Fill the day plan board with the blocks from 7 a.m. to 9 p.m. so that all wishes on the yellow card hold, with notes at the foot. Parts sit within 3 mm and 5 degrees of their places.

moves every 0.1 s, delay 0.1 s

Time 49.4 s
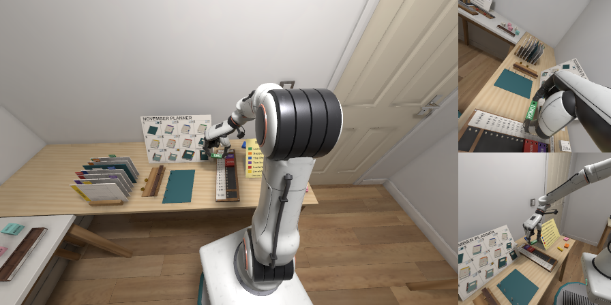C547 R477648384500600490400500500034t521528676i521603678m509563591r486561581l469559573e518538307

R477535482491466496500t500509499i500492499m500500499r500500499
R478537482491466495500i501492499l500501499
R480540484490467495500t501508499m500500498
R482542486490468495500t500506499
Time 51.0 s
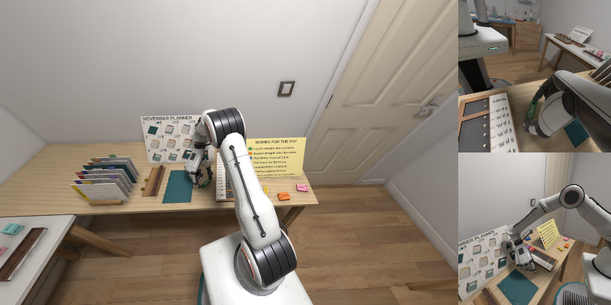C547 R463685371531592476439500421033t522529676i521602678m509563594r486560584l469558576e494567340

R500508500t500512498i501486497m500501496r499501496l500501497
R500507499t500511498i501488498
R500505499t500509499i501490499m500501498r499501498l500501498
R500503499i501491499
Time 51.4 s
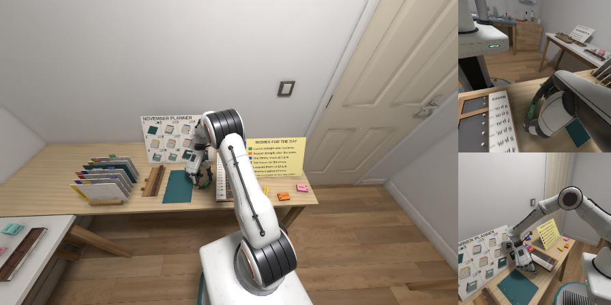C547 R462688371532592476439500420034t521528676i521602678m509564590r485560580l469559573e493569341

R500502500501499501500t500508499i501492499r500501499
Rt501506499i501494499
R501499499t501505499i501495499m500499502r500500501l501499501
Rt500504499i500496499m500499504r500499503l501499503
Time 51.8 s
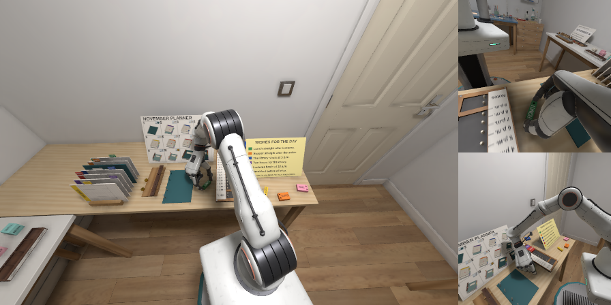C547 R462689371531592477440500420034t521527677i521602678m509564590r486561580l469559572e493569341

Rm500499505r500498504l501499504
Rt501509499i501492499m500500502r500499502l501499502
Rt501513498i502488498m500500499r500500499l501500499
R502499500t501514498i502487498m500501497r500501497
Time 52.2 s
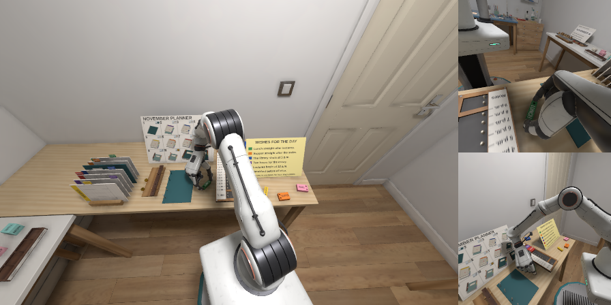C547 R462689371531592477440500420033t521528676i521602678m509563593r486559583l469558575e493569341

Rm500501497l500501498
Rt500512499i501488498m500501497r500501498l500501498
Rt501511499
Ri501489498r500501498
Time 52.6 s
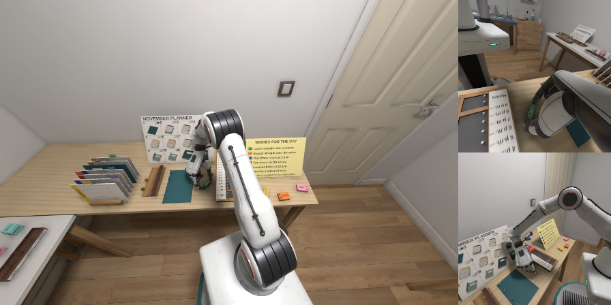C547 R463689371531592477440500420034t521528677i521602678m509564590r486560580l469559573e493569341

Rt501508499i501492499r500501499
Rt500503500i500497500r499500500
R501499499501500501500t500499500i500501500r500499501
R501498499501500502500t500499500i500501500
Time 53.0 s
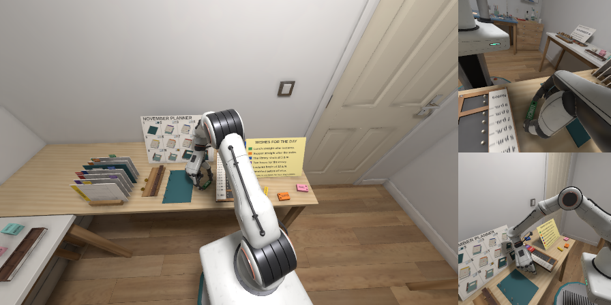C547 R463689371531592478440500420035t521527677i521603678m509564589r486560580l469559572e493568340

R501496499501500502500t500498500i500502500
R501489499502501503500t500498500i500502500
R502481499503501506500t500495500i500506500m500499503r500500502l500499502
R505477498505500514500t500490500i500511500m500499508r500499503
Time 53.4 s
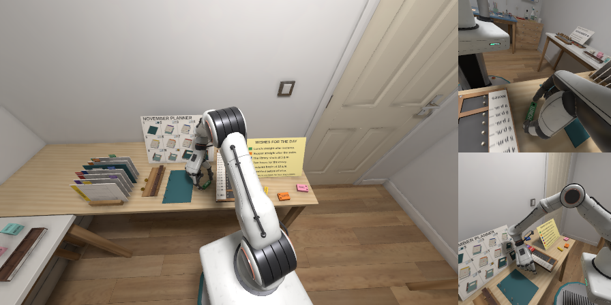C547 R463685371526595480440500420040t521524677i521607678m509564590r486560581l469559573e496564338

R507479498506500522500t500486500i500515500m500499508r500498509l501498507
R508485497507501526500i500512500m500500509r500499506l501499505
R508491497509502527500m500499507r500499504
R508495496511503526500m500499506r500500503l501498504
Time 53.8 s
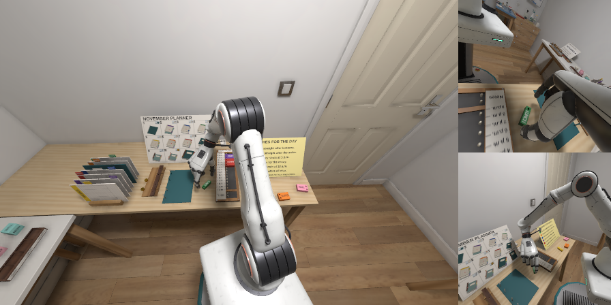C547 R463678371490599492441487420060t521511677i521622678m509563601r486558588l469557579e507552330

R508497496512503524500m500499504l501498504
R507500495514503521500r500500503l501499504
R506502495516503519500r499500503
R505503495517503516500l500500502
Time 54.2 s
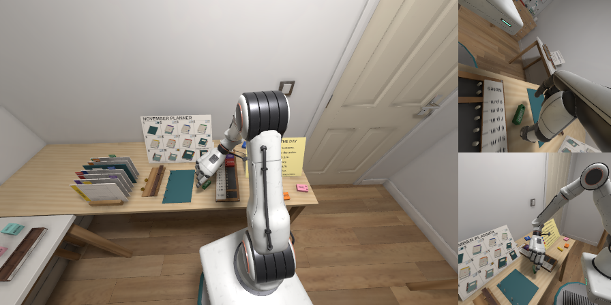C547 R464678371458590513442485420060t521510677i521622678m509562605r486558592l470555583e516546324

R504504495518503514500r500499502l500500501
R503505495518502511500
R502507495516501507500
R502508496512501504500
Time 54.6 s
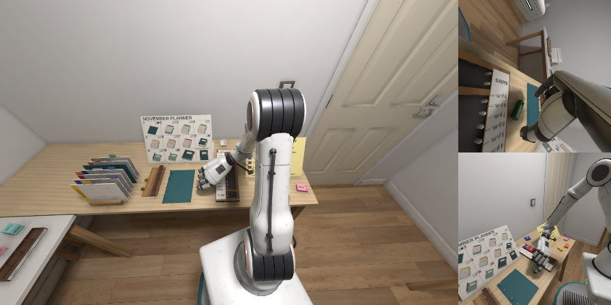C547 R465679370445575536441496419060t521510677i521622678m509562605r486557594l470555585e520543320

R502508497508501502500
R501505499504500501500
hold
hold
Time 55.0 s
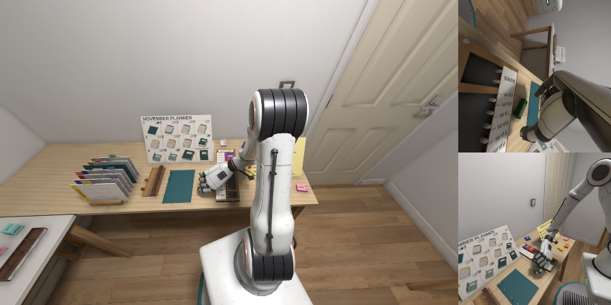C547 R465682370443571542441500420060t521510677i521622678m509562605r486557594l470555585e521544320

hold
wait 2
R500500500
hold
hold
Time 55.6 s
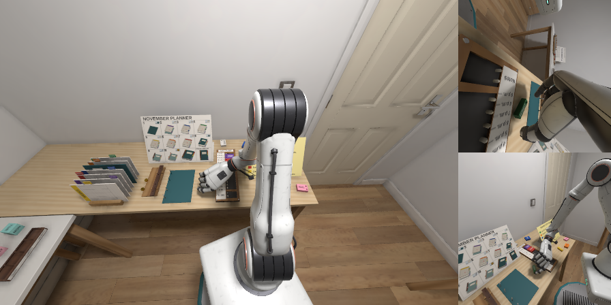C547 R465682370443571542441500419060t521510677i521622678m509562605r486557594l470555585e520544320

R500499499
hold
R500500499t500502500i500499500
R500505500t500508500i500493500
R500511500t500511500i500490500
R500512500t500511500i500489500
R500510500500501501500t500510500i500488500
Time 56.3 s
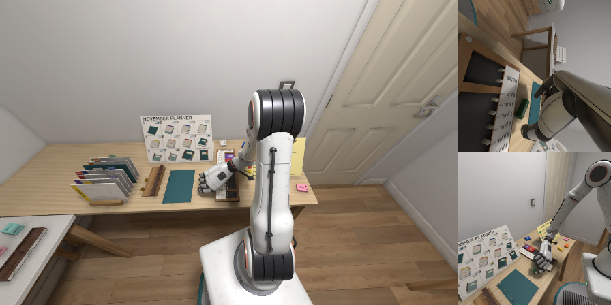C547 R465685370443571542441500419048t521519677i521614678m509562605r486557594l470555585e520546323

R501508500t500509500i500494500
R501507499t500507500i500494500
R500505499t500503500i500496500
R500503499i500496499
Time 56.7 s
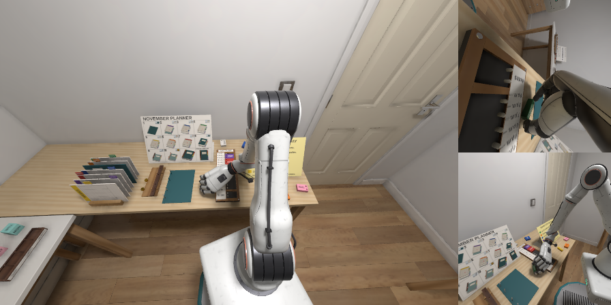C547 R465689370443570542440500420034t521528677i521606678m509562605r486557594l470555585e520548326

Rt501508498i501489498m500500497r500501497l501501498
Rt501516497i502484497m500499495r500500496l501501496
Rr500500496
Ri502485497m500500495r500500496l501501496
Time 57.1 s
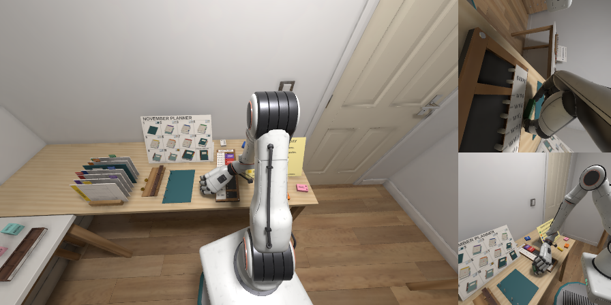C547 R465689370443570542440500420032t521529676i521603678m509561601r486557591l470556582e520548327

Rt501514498i501486498m500500495r500500496l501501496
Rt501513498i501487498r500500496
R501498500t501512498i501488498m500500496r500501496l500501497
R501488500t501510498i502490498m500500496r499501496l500501497
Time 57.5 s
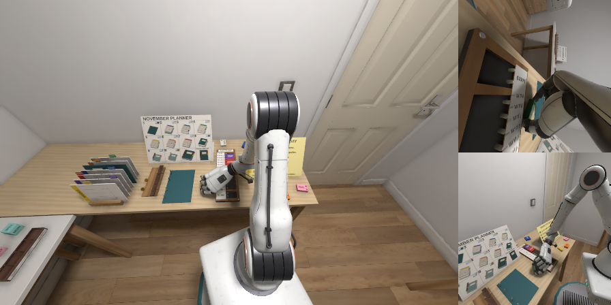C547 R465689370443570542440500420032t521529677i521603678m509561596r486557586l470557577e520548326

R504477502500502500500t500508499i501492499m500500496r499501496l500501497
R512469509500510500500t500507499i501493499m500501497r499501496l500501497
R520468517500518500500t501509499i501492499m500501497
R530476525500525500500m500502498r500502498l500501498
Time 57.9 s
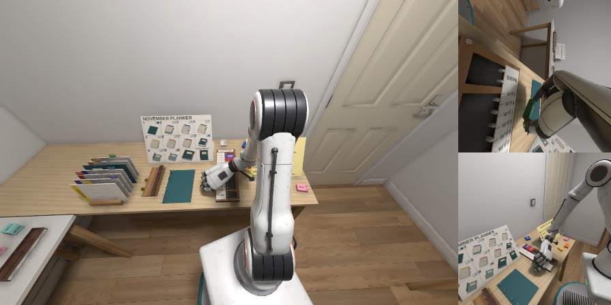C547 R468679374448571548432500426033t521528677i521603678m509562591r486558581l469559573e523541315

R536487531500529500500m500502498
R540495536500532499500r500502499
R538501534501531499500
R532506530501528499500
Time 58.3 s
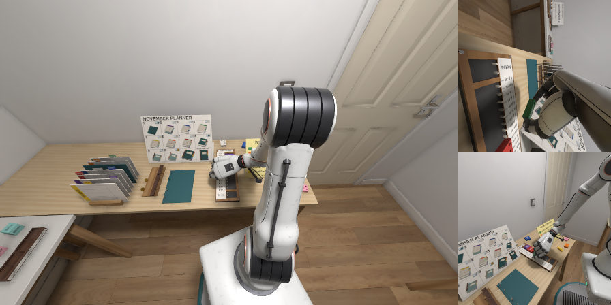C547 R485674389473571565408499462034t522528677i522603678m509564589r486560580l469559572e526538308

R527509524501524499500
R518512516501518499500
R510514507501511499500t500508499
R504510502500506499500
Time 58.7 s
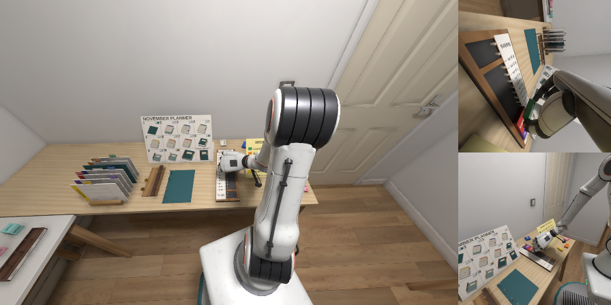C547 R496679398494571570400499492034t522528677i522603678m509564589r486560580l469559572e527539311

Ri500492499
hold
hold
R501502500502499500500t500507499i501493499
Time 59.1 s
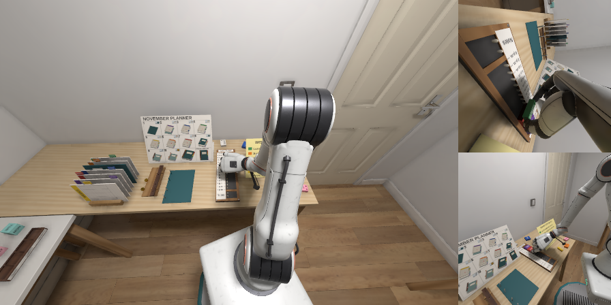C547 R497680399497571570400500495034t521528677i521603678m509564589r486560580l469559572e527539312

R502504500503498501500t500506499i501494499m500500501l500500501
R502505500t500505499m500499502r500500501l501499502
R501504500m500499503r500500502
R500503501t501508499
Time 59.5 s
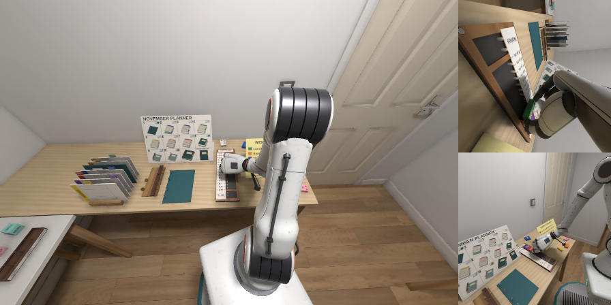C547 R497682399495569572400499494034t521528676i521603678m509563590r486560580l469559573e528541315

R500503501t501510499i501492499m500501500
R500504500t501512498i501490498r499501499l500501499
R500504500m500501498r499501498
R500505500t500509499
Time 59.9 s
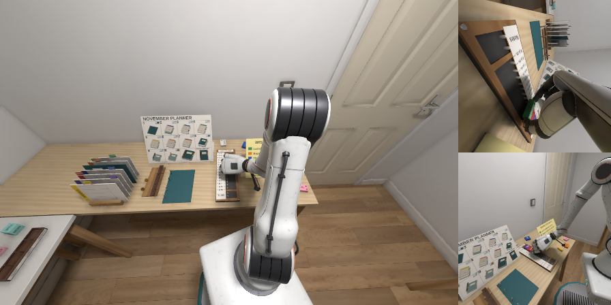C547 R497684399495569572400499494033t522529676i521603678m509564591r486561581l469559573e528542317

R500505499i501491499
R500504499t500510499i501490499m500500499
R500502499
hold
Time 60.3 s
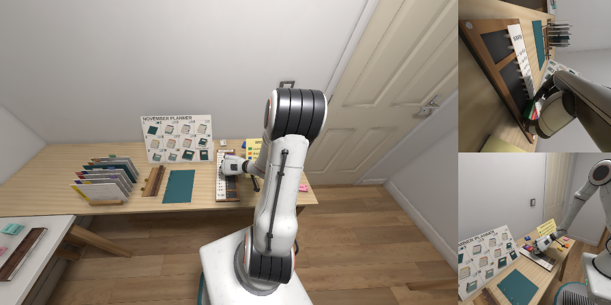C547 R497686399495569572400499494034t521529677i521603678m509564589r485561580l469560573e528543319

Rt500507499i501493499
Rt500505499i501494499m500500501
Rt500504499i501496499m500499503r500499502l501499502
Rt500503500i500497500
R500499500499500500500t500501500i500499500m500500499r500500501l500500501
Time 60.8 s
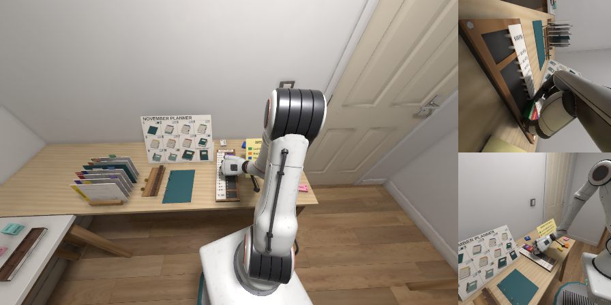C547 R497686399495569572400500494034t521528676i521603678m509563591r485560581l469559574e528543319

R500499500498500500500t500501500i500501500r500501498l500501499
Rt500499500i500501500
R500496500499500500500t500498500i500502500
R500488500501500499500t500497500i500502500
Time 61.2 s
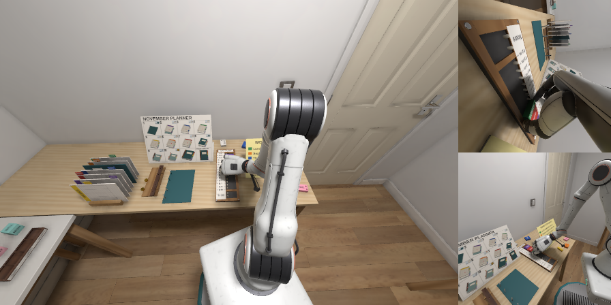C547 R497686399495571570400499494036t521527677i521605678m509564589r486561580l468560573e528543318

R498477501503500499500t500495500i500506500m500500502r500499502l500499501
R495467505502504500500t500490500i500510500m500499508r500497504l500500504
R494461513500510501500t500486500i500514500m500499508r500496506l501498505
R495460525495519503500i500511500m500500509r500498509l502496506
